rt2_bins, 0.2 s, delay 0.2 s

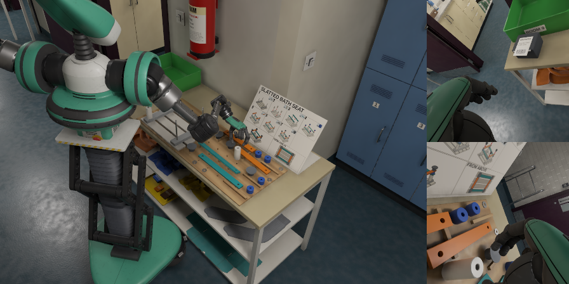R 285 -539 114, -40 -6 -92, -15 -98 12, 43, tips 15 18 124, 24 75 125, 6 76 125, -10 40 66, -21 39 60. L 328 378 331, 0 0 -100, -100 -1 0, 96, tips 15 12 123, 21 -106 124, 4 -106 125, -13 -107 122, -28 -104 102. Base. Camera -1022 -634 1220, 75 13 -65, 18 -98 2

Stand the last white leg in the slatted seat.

0 127 127 127 128 109 108 141 128 128 128 128 128 128 128 128 128 128 128 128 128 128 128 128 128 128 128 128 128 0 128 128 128 128 128 128 128 128 128 128 128 128 128 128 128 128 128 128
